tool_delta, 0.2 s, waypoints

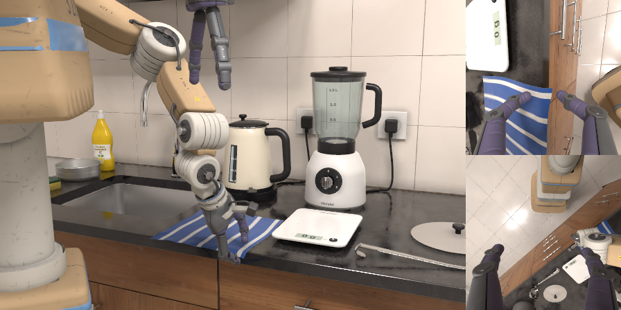R -37 33 724, 0 100 0, -34 0 94, 126, tips 0 -74 146, 0 74 147. L 8 408 991, 33 85 41, -32 51 -80, 41, tips 0 30 146, 0 -28 147. Camera 1280, 0 20 98, 100 2 0

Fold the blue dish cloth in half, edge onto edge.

R500501500 L498488519500501500502t500501501i500498500
